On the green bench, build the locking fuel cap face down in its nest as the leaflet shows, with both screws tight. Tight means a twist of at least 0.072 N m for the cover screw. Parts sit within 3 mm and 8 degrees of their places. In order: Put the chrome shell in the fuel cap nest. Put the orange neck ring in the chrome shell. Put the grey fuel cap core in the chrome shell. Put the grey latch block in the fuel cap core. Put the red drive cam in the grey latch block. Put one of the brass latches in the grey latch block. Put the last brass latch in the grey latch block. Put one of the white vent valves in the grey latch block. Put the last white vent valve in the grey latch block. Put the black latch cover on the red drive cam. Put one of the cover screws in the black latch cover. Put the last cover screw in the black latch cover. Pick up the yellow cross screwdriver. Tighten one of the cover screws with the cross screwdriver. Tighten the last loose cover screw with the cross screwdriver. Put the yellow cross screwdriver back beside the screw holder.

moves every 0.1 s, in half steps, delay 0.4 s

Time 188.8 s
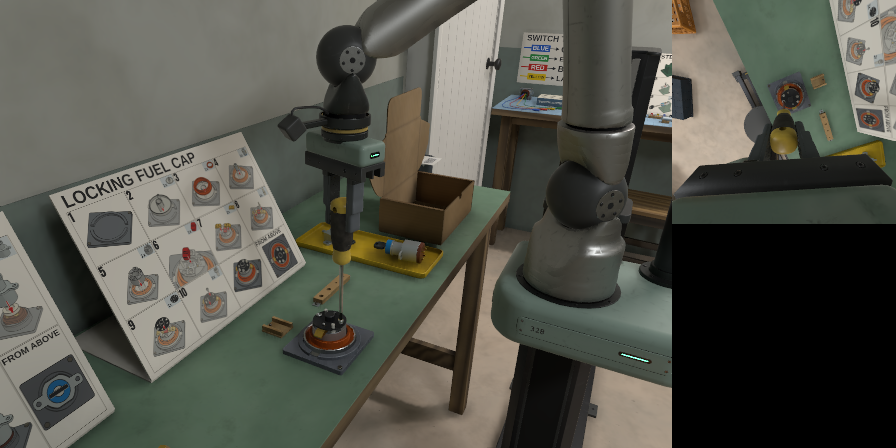C524 R503579423499600499433500574031e583480439

R500494500500486500500
R500492500500448500500
R498496502500410500500
R498500502500392500500
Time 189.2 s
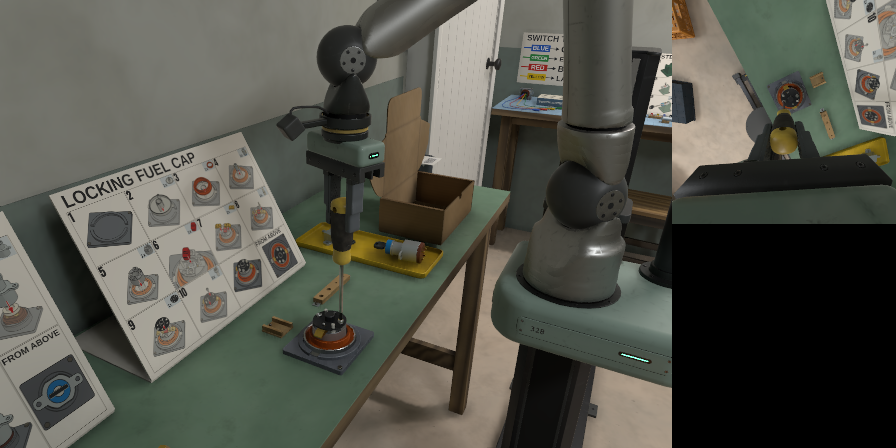C524 R503579423499600499434500575031e583480439

R498500500500388500500
R500500500500390500500
R500500500500390500500
R500500500500388500500e493502507
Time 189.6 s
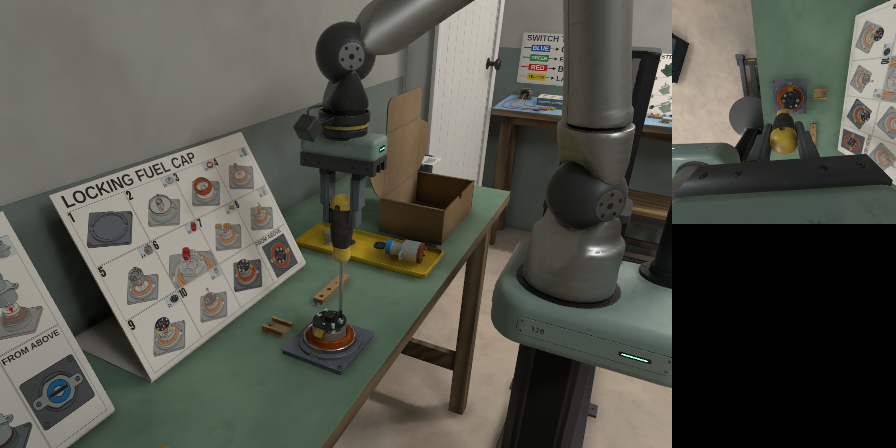C524 R502579423499600498406500535031e583480439

R498500498500388500500
R498498500500388500500
R500498498500388500500
R500500500500390500500
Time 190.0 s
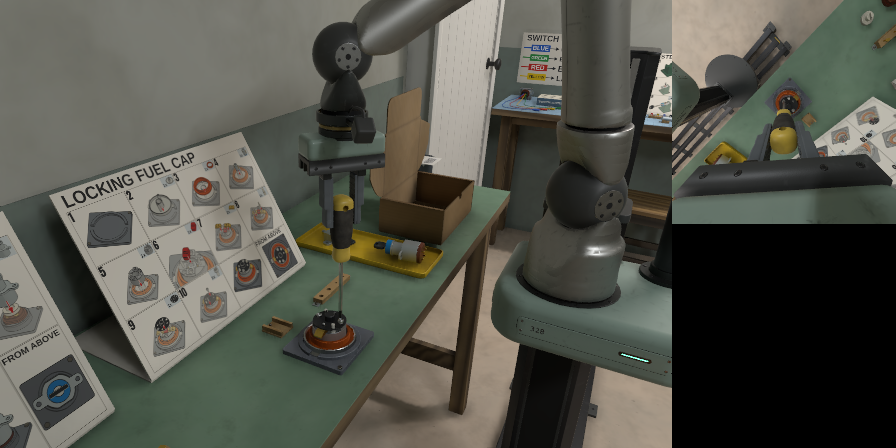C524 R502579423501600498412500453031e582480439

R500500500500390500500
R500500498500388500500
R500500498500388500500
R500500498502388500500
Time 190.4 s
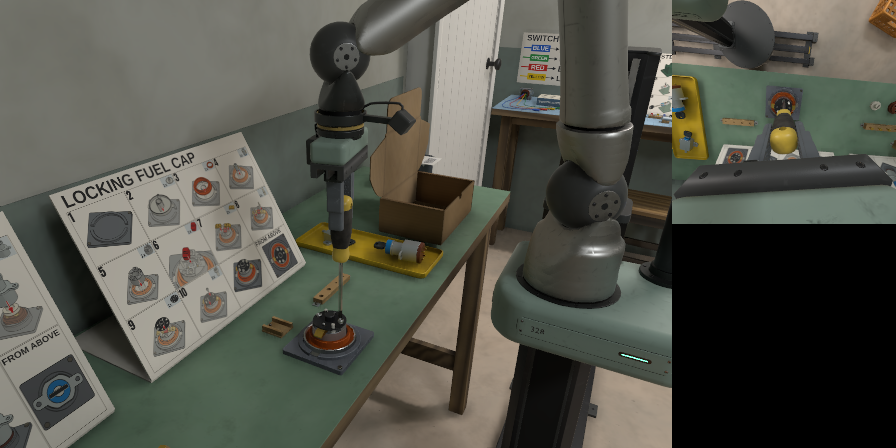C524 R502578422502600499477500403031e581480440

R500498500502388500500
R502498500500390500500
R502500500498390500500
R500500500500388500500
